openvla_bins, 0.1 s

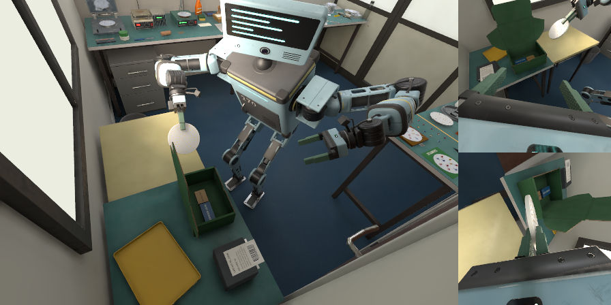R -196 -105 915, 14 99 0, 25 -3 -97, 7. L 261 -5 752, -91 28 30, 11 -53 84, 110. Base. Camera 828, 9 -65 -75

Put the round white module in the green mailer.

134 135 119 135 122 123 0 128 128 128 128 128 128 255 128 128 128
